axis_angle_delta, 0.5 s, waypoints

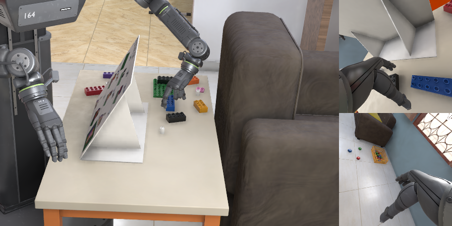R 520 -227 242, 0 0 -100, 100 0 0, 81, tips 13 -10 103, 18 89 104, 3 90 105, -11 90 102, -24 88 86. L 207 434 52, -1 0 -100, -7 100 0, 81, tips 13 11 103, 20 -89 104, 5 -89 105, -8 -33 55, -18 -33 50. Base. Camera 1544 -783 923, -66 60 -45, 65 76 5

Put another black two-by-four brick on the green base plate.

right position: 0.0 0.0 0.0; rotation: 0.80 -0.59 0.09 0.1
left position: 3.7 -2.3 -1.1; rotation: 0.00 -0.01 -1.00 24.3; thumb: 0.0 0.0 0.0; index: 0.0 0.0 0.0; middle: 0.0 0.0 0.0; ring: 0.0 0.0 -0.1; little: 0.0 0.0 0.0
base: 0.0 0.0 0.0
